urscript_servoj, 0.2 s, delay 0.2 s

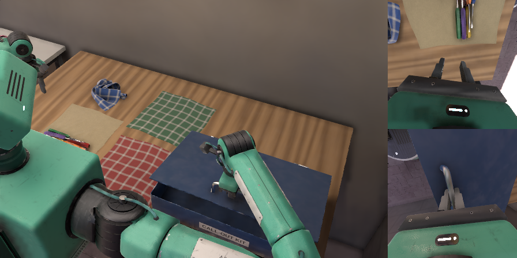R joints 74 92 -67 138 -90 90 -44, 377 -400 183, 12 0 -99, 99 0 12, 12. L joints 104 76 -103 111 93 -89 -70, 503 436 164, 0 0 -100, -96 27 0, 40. Torso joints 596. Base. Camera -251 -567 1041, 65 30 -69, 43 -90 1
servoj([1.2908, 1.6050, -1.1625, 2.4008, -1.5628, 1.5630, -0.7752]) # right
rq_move(227) # right
servoj([1.8159, 1.3197, -1.7999, 1.9407, 1.6304, -1.5556, -1.2297]) # left
rq_move(163) # left
set_torso([0.596])
set_base([0.000, 0.000, 0.0000])

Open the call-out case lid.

servoj([1.3543, 1.5321, -1.0768, 2.3234, -1.4663, 1.6957, -0.7870]) # right
rq_move(251) # right
servoj([1.8162, 1.3214, -1.7998, 1.9434, 1.6298, -1.5555, -1.2287]) # left
set_base([0.000, 0.000, -0.0001])
